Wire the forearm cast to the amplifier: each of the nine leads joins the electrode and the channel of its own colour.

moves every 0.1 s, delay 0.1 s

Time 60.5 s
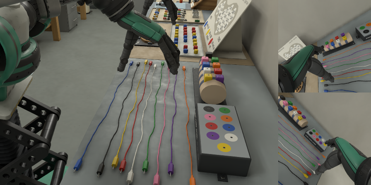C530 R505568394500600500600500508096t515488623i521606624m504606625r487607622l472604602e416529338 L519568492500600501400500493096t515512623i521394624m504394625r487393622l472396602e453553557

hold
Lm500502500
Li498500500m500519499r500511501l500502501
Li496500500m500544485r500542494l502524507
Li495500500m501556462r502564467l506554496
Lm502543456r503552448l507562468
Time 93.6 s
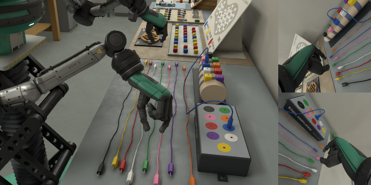C530 R508604384496592462598496478011t515529624i515565625m506543574r490540566l478539559e415581372 L519595521507592538400504507011t515471624i515434626m506457574r490460566l479461560e441578566

R450520488490497504500 L468531522511503501500
R452520488491497504500e461487478 L472534520509502501500
R458519490493498504500e466485481 L477534516508502501500
R464516492494498503500e473486485 L482531513507502501500
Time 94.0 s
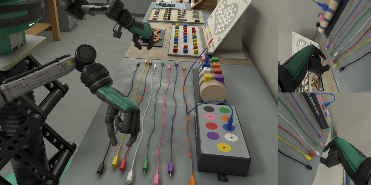C530 R491611380494587451598497483011t515529624i515565625m506543574r490540566l478539559e398578363 L508606530508587549401502511011t515471624i515434626m506457574r490460566l479461560e430574577

R472513494495499503500e479488490 L486525510506502500500
R478511495495499502500e485491492 L489520508505501500500
R488505496 L494510504
hold
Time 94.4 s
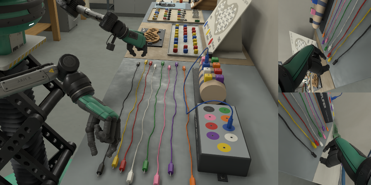C530 R478616377492582443599499485011t515529624i515565625m506543574r490541566l478539559e389573358 L501617534509582557401501514011t515471624i515434626m506457574r490460566l479461560e424572581

R500500500500500501500
hold
R500500500
R500501499503500499500 L500501500
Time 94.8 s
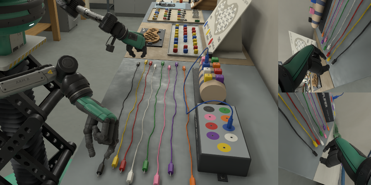C530 R478617377492582443599500486011t515529624i515565625m506543574r490541566l478539559e388572358 L501617535509582557401500514011t515471624i515434626m506457574r490460566l479461560e424572581

R499503499510500498500 L500504500500501501500
R499505499515500498500 L500507500
R499505498517500498500 L500507501
R500505498516500498500 L500507501500501500500
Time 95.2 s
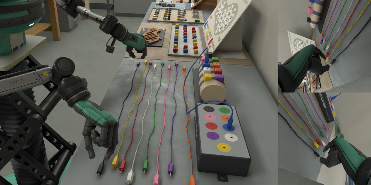C530 R478618377493589455599500486011t515529624i515565625m506543574r490541566l478539559e385570356 L501619535508582557401500515011t515471624i515434626m506457574r490460566l479461560e424572581

R499505498516500498500 L500507501500502500500
R500507499513500498500 L500509500
R500511499508500499500 L500512500
R500513500 L500513500
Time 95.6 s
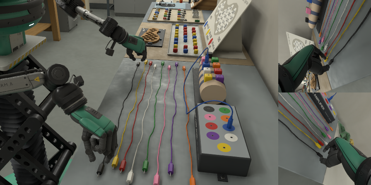C530 R477621377496596474599501486011t515529624i515565625m506543574r490541566l478539559e381564353 L501623535509582557401500517011t515471624i515434626m506457574r490460566l479461560e423572581

R500512500 L500512500
R500509501 L500508500
R499506500 L500507500
R499504500 L500504500
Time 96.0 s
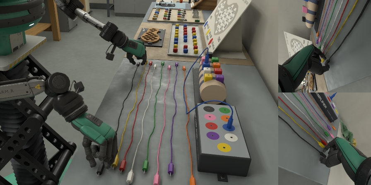C530 R477626377496597475599501486011t515529624i515565625m506543574r490541566l478539559e380565354 L501627535509582557401499517011t515471624i515434626m506457574r490460566l479461560e422574580

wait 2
L500501500
hold
Rt500502500i500498500 Lt500498500i500503500
Rt500505500i500496500 Lt500496500i500505500
hold
Rt500504500i501495500 Lt500496500i501507499
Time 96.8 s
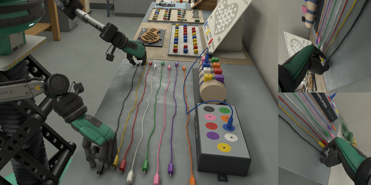C530 R477626377496597475599500486009t515530624i515565625m506543574r490541566l478539559e380566354 L501627535509582557401500517009t515470624i515435626m506457574r490460566l479461560e422574580

Rt500504500i501495500 Lt500496500i501508499
Rt500504500i501495500
Rt500504500i501494500 Lt500496500i501506500
Rt500504500i501493500 Lt500499500i500503499
